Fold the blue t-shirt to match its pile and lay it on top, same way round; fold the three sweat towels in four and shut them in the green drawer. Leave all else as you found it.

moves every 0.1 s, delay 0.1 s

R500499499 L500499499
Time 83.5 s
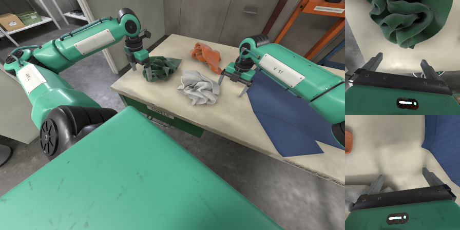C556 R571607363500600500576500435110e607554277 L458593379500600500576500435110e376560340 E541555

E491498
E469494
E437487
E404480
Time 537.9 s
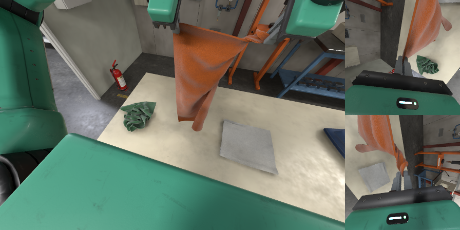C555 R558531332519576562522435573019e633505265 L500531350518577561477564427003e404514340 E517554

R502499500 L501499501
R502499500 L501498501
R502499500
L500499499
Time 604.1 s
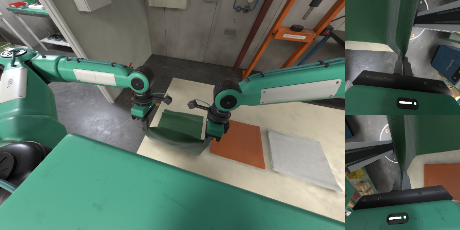C555 R531611295492596472528529591004e621526292 L468611314492596472473471408004e380554336 E517554

hold
hold
hold
R501499500 L500499500499500501500
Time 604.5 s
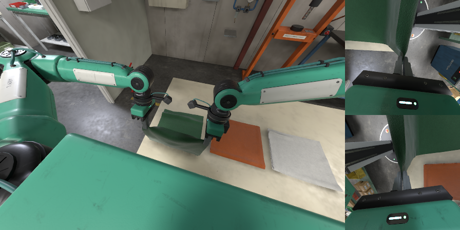C555 R531611295492596472528529592004e621526292 L468611315492596472473471408004e380554336 E517554

R501499500499500500500
hold
hold
hold
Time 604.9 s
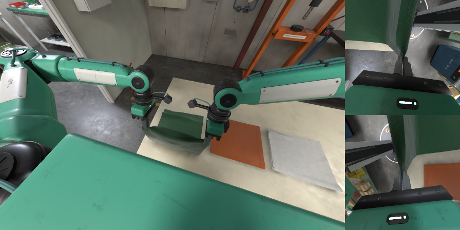C555 R531611296492595471528530591004e621526292 L468611315491595472473470408004e380554336 E517554

hold
hold
hold
hold
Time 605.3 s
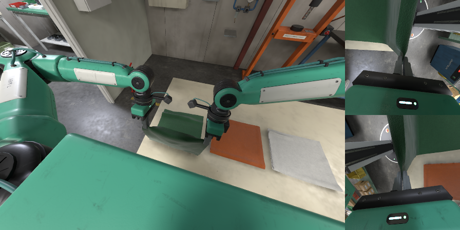C555 R531611296492595471528530591004e621526292 L468611315491595472473470408004e380554336 E517554

hold
hold
hold
hold
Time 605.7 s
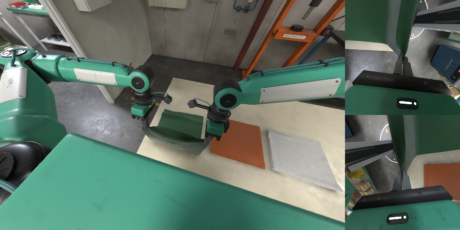C555 R531611296492595471528530591004e621526292 L468611315491596472473470408004e380554336 E517554

hold
hold
hold
R503502509 L503502508
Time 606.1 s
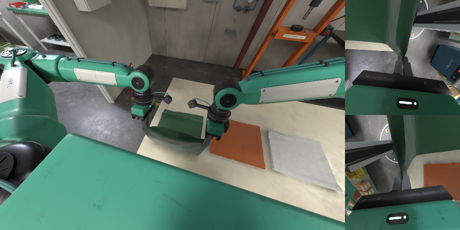C555 R531611296492595471528530591004e621526292 L468611315491596472473470408004e380554336 E517554

R506504519 L505504519
R507505524 L506505523
R507505523e500505502 L505505522
R507505522e500504502 L505505521
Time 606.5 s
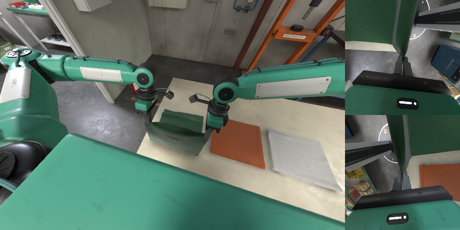C555 R534613304492595471528530591004e622529292 L470613323491595471473470409004e382555337 E517554

R507505521e499506503 L505505521
R507507522 L505507521
R506510522 L505509521
R506511521 L505510521
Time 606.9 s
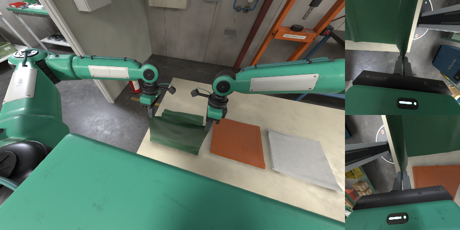C555 R536616315492595471528530591004e621531294 L472616333491595471473470409004e384556339 E517554

R506510521 L505511520e507503505
R506510520 L505510519e510501506
R506510520 L505510520
R506512519e495509506 L505511519
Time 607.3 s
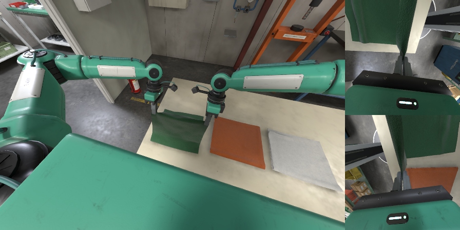C555 R539621324492595471528530591004e620535296 L474621343491595471473470409004e388557340 E517554

R505513519e495508506 L505513518
R505514519e494511507 L505515517
R506514518e495512506 L505515517
R506514518e494511506 L505514517
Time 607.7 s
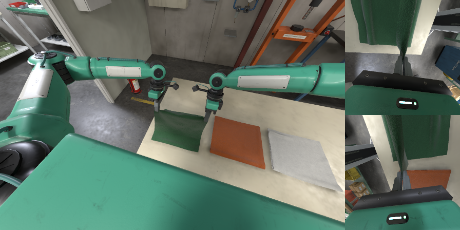C555 R541628333492595471528530591004e617540299 L476628351491595471473470409004e392560343 E517554

R506515518 L504514517
R505514518 L504514517
R505514518 L505515517
R505516517 L505516516
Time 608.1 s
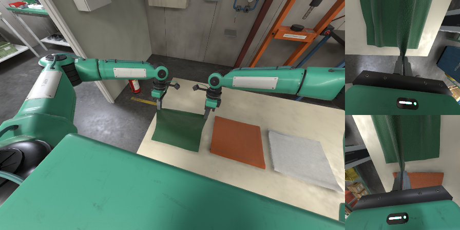C555 R543635343492595471528530591004e613546302 L478635361491595471473470409004e397564345 E517554

R506517516 L505517514
R505518515 L504517513
R505518515 L504517514
R506518515e489513507 L504518514
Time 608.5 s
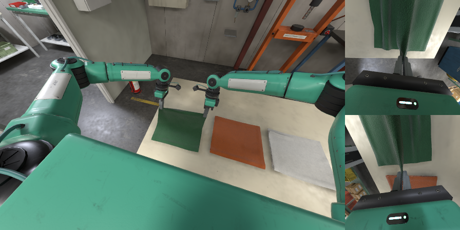C555 R545642350492595471528530591004e611551304 L480642367491595471473470409004e401567346 E517554

R505517515 L504518514
R505518514 L504517513
R505519513 L504518512e516509504
R505520512 L504518511e516507504
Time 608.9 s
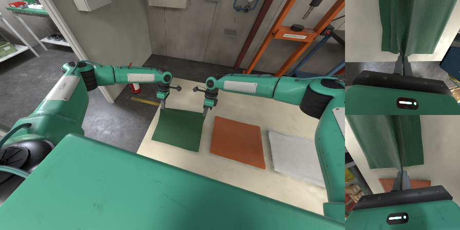C555 R547652357492595471528530591004e605559307 L482652374491595471473470409004e407572348 E517554

R505521511 L503519511
R504521511 L503519510
R504519510 L503517509
R503511506 L502509506
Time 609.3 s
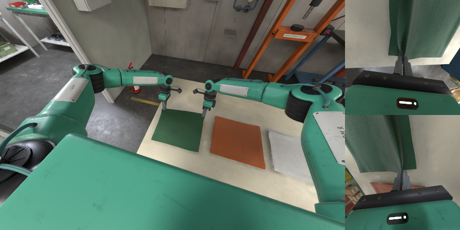C555 R549660362491595471528530591004e601565308 L483659378491595471473470409004e412575349 E517554

L501502501
hold
hold
hold
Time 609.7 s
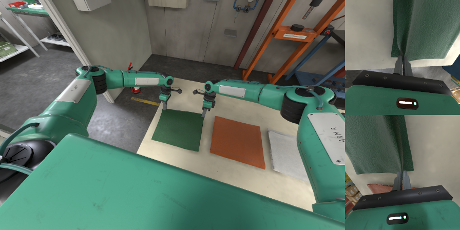C555 R549662364492595471528530591004e600568309 L483661380492595472473470409004e413577349 E517554

hold
R501502499502500500500 L500502500502500500500
R501505500503500499500 L501505501503500499500
R502506500503500499500 L501506501504500499500
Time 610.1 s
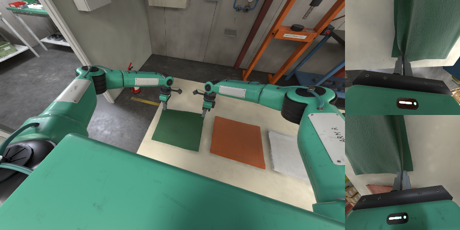C555 R549663364492596474528527592004e600568308 L483662380492596474473473408004e413577349 E517554

R502506501504500499500e498501501 L501506502504501499500
R502506501504500499500e498500501 L501506502504501499500
R502506500504500499500 L501506501504500499500
R502506500504500498500 L500506501504500499500
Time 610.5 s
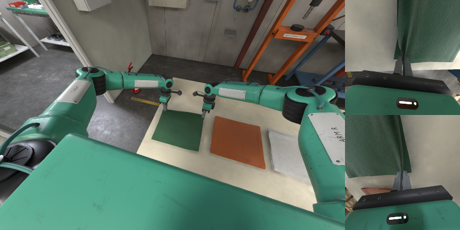C555 R550666365493597479528522593004e600567308 L484665381493598479472478407004e413578348 E517554

R501506500503500499500 L500506501504500499500
R500506500503500499500 L500507500503500499500
R501506500503500499500 L500508500503500499500
R502504501502500499500 L500508501
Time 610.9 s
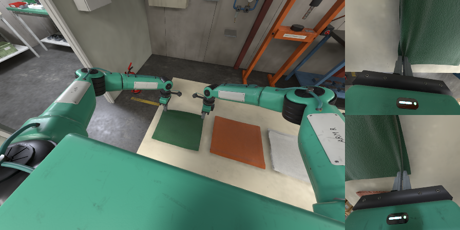C555 R550669365495598483529517594004e601568309 L484667383496599484471483406004e412579348 E517554

R502502502502500499500 L500506503
R501501502 L501504504501500500500
R501500502 L501503506
R502500502500500500500 L501503507
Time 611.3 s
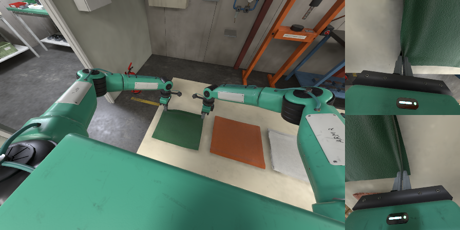C555 R551670367496599485529515595004e600569309 L485668384496599485471484406005e412579348 E517554

R502500502 L501503507
R501499501 L501503504
R501499500
hold
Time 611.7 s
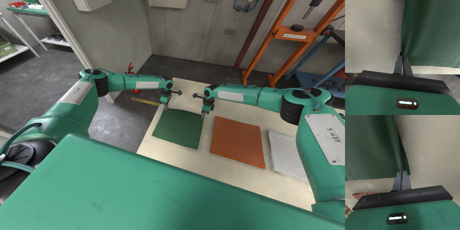C555 R551670367495599485529516595004e600569309 L486668387496599485471484406005e414580349 E517554

hold
R501498500500500500520 L499502500501500501519
R501497500 L500500501
R501497500 L500499500e503496501
R500496500 L500497499
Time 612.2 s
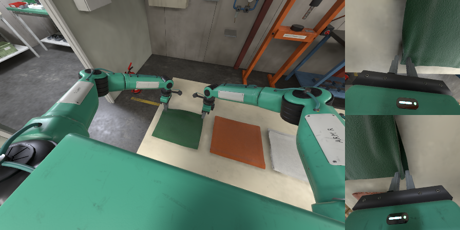C555 R551670368495599485529516595024e600569309 L486668387496599485471484406024e414580348 E517554

R500496500 L500496500
R500497501 L501497501
R501497502 L502497502
R501497502 L501497502
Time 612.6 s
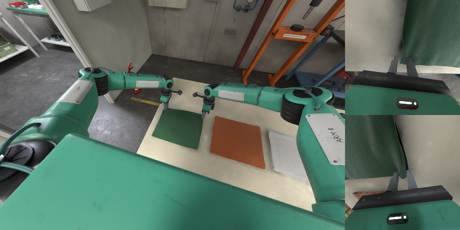C555 R551669368496599485529516595024e600568309 L486667387495599485471485406024e415578349 E517554

hold
hold
hold
hold
R502492499502500499500 L499493501502500499500
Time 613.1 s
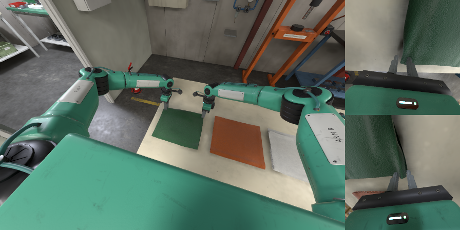C555 R551668369495599485529516595024e600568309 L486667388495599485471485406024e415578349 E517554

R504485500504500499500 L496487503504500499500
R505481500505500499500e507484499 L495483503505499499500
R504482500505500499500 L496483503505500499500
R505482500504500499500 L496484503504500499500
